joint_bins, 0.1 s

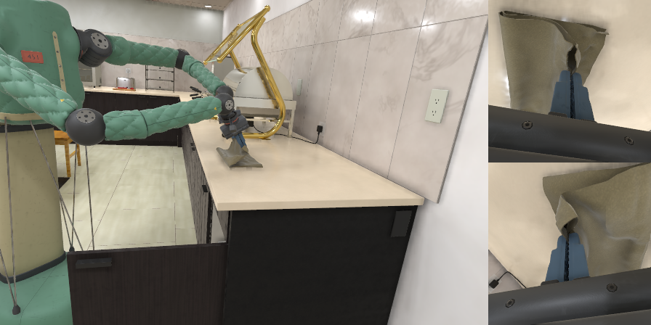R joints 59 -14 -67 67 46 -69 -69, 766 489 958, 22 49 -84, -59 -63 -52, 2. L joints 31 92 -50 115 72 -54 -15, 622 634 957, 34 1 -94, 66 71 25, 2. Torso joints 765. Camera 1428 -616 1248, -49 83 -28, 85 53 8

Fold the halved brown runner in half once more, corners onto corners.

128 128 128 128 128 128 128 8 128 128 128 128 128 129 127 4 128
